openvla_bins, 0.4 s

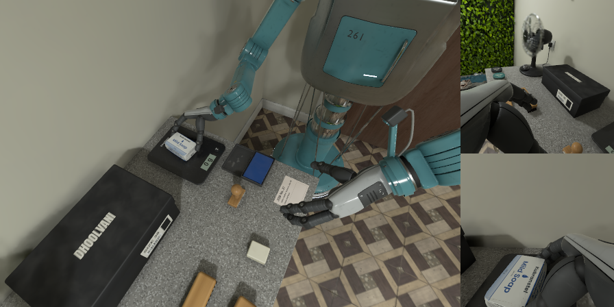R -148 -44 747, -41 89 22, -82 -46 33, 85, tips 14 -5 125, 21 96 126, 4 96 126. L 141 66 440, -55 -1 84, 60 -71 38, 96, tips 15 12 123, 21 -106 124, 4 -106 125. Camera 1512, -3 -55 -84

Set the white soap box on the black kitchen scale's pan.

128 130 131 128 128 128 187 128 128 128 128 128 128 128 128 128 128 128 128 128 128 128 255 128 128 128 128 128 128 128 128 128
